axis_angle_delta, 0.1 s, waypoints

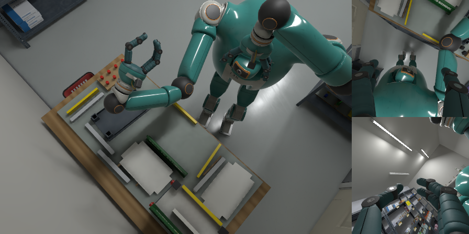R 375 -341 486, -79 25 56, -21 74 -64, 27, tips 0 -24 145, 12 21 146, -12 21 146. L 302 -40 419, 0 0 -100, 0 -100 0, 126, tips 0 75 145, 12 -74 147, -12 -74 147. Base. Camera 777 -102 1092, -32 -11 -94, -37 93 1

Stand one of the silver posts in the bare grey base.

right position: 4.5 6.7 -2.9; rotation: -0.51 0.02 -0.86 26.7; gripper: 2.7; thumb: 0.0 0.1 0.0; index: 0.0 0.0 0.0; middle: 0.0 0.0 0.0
left position: 0.0 0.0 0.1; rotation: 0.38 0.89 -0.25 0.3
